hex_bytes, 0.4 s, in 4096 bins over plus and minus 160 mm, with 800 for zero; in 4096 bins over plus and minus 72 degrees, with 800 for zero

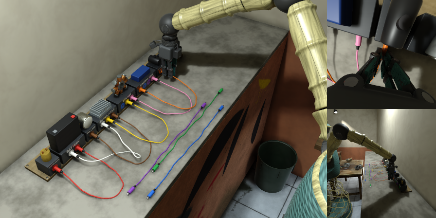R 27 987 1323, 0 100 0, 55 0 84, 10. Base. Camera 2053, 0 67 74, 100 0 0

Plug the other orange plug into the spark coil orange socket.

89A7F88037FA8067FEFF17FD8007FF
